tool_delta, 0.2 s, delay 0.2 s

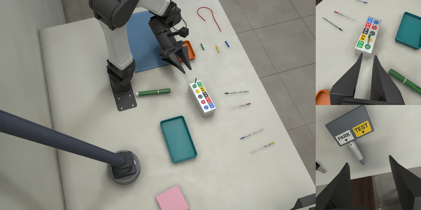R 359 791 41, 0 100 5, -28 -5 96, 75. L 94 830 532, 48 57 -67, -84 6 -55, 22. Camera 918, 0 90 43, 100 0 0

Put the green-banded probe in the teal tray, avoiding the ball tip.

L518499531499503494500
